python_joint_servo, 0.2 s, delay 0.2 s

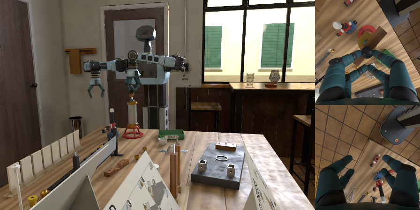R joints 80 79 -79 127 -91 92 102, 378 -299 252, 0 0 -100, -57 82 0, 66, tips 19 -41 131, 19 41 131, -19 41 131, -19 -41 131. L joints 92 24 -80 88 -88 100 -149, 488 57 322, 0 -2 -100, -84 55 0, 19, tips 19 17 130, 19 -19 131, -19 -5 126, -19 5 126. Torso joints 782. Base. Camera 1956 734 514, -93 -32 -18, -33 95 -1
right.servo_j([1.402, 1.385, -1.382, 2.214, -1.586, 1.605, 1.785])
right.gripper.move(0.066)
right.move_thumb(0.019, -0.041, 0.131)
right.move_index(0.019, 0.041, 0.131)
right.move_middle(-0.019, 0.041, 0.131)
right.move_ring(-0.019, -0.041, 0.131)
left.servo_j([1.610, 0.415, -1.399, 1.533, -1.531, 1.744, -2.595])
left.gripper.move(0.019)
left.move_thumb(0.019, 0.017, 0.130)
left.move_index(0.019, -0.019, 0.131)
left.move_middle(-0.019, -0.005, 0.126)
left.move_ring(-0.019, 0.005, 0.126)
torso.move(0.782)
base.move(0.000, 0.000, 0.000)

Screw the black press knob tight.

right.servo_j([1.403, 1.388, -1.381, 2.218, -1.584, 1.606, 1.786])
left.servo_j([1.621, 0.398, -1.400, 1.518, -1.533, 1.760, -2.734])
left.gripper.move(0.004)
left.move_thumb(0.019, -0.005, 0.121)
left.move_index(0.019, 0.013, 0.115)
left.move_middle(-0.019, 0.012, 0.116)
left.move_ring(-0.019, -0.012, 0.116)
